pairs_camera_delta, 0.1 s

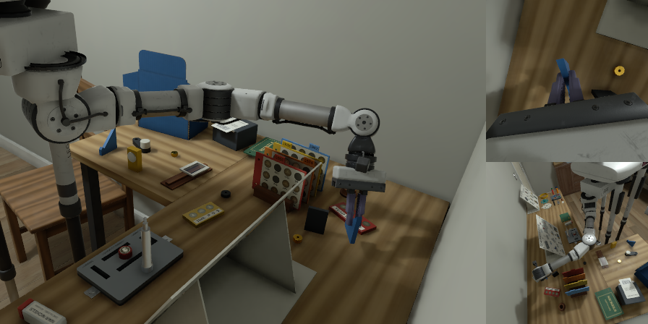R 256 135 888, -9 99 5, -100 -9 0, 9. Base. Camera 606, 9 -88 -48

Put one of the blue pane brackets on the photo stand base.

position x=-13 y=-42 z=+2 rotation rx=+4.4 ry=-5.8 rz=-7.5 grip=-9 | base forward=+0 left=+0 turn_left=+0.0
